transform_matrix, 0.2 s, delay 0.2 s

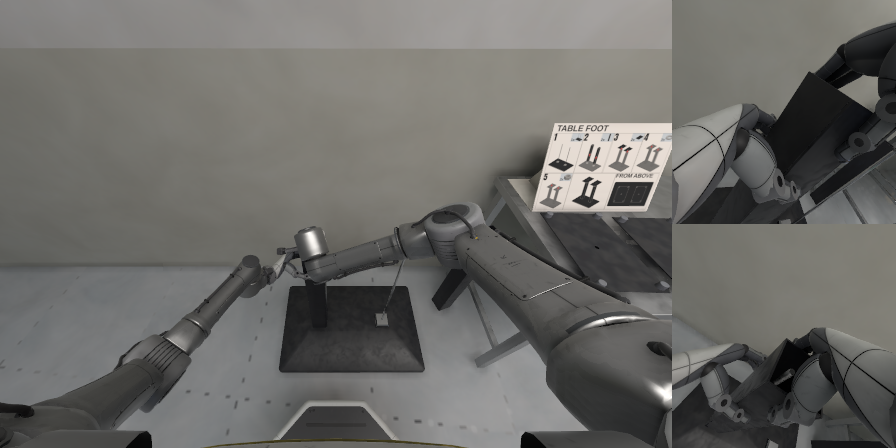R 634 82 687, 0 0 -100, 100 0 0, 70, tips 12 8 134, 25 94 135, 7 94 135, -12 94 131. L 634 92 609, 0 -91 -42, -100 0 0, 70, tips 12 -7 134, 26 -93 135, 6 -94 136, -11 -94 132. Base. Head 0 48. Camera 137 2 1402, 67 0 -75, 0 -100 0
right matrix: -0.001 1.000 -0.004 0.634 1.000 0.001 -0.001 0.082 -0.001 -0.004 -1.000 0.687; gripper: 0.070; thumb: 0.012 0.008 0.134; index: 0.025 0.094 0.135; middle: 0.007 0.094 0.135; ring: -0.012 0.094 0.131
left matrix: 0.006 -1.000 0.003 0.634 -0.421 -0.005 -0.907 0.092 0.907 0.004 -0.421 0.609; gripper: 0.070; thumb: 0.012 -0.007 0.134; index: 0.026 -0.093 0.135; middle: 0.006 -0.094 0.136; ring: -0.011 -0.094 0.132
base: 0.000 0.000 0.000
head: 0.001 0.837

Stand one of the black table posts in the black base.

right matrix: -0.002 1.000 -0.006 0.633 1.000 0.002 -0.002 0.082 -0.002 -0.006 -1.000 0.681; gripper: 0.055; thumb: 0.015 0.047 0.127; index: 0.024 0.072 0.133; middle: 0.006 0.081 0.134; ring: -0.012 0.088 0.131
left matrix: 0.004 -1.000 0.001 0.634 -0.422 -0.003 -0.907 0.092 0.907 0.004 -0.422 0.601; gripper: 0.055; thumb: 0.012 -0.047 0.127; index: 0.025 -0.073 0.133; middle: 0.007 -0.083 0.134; ring: -0.011 -0.089 0.131
head: -0.001 0.836
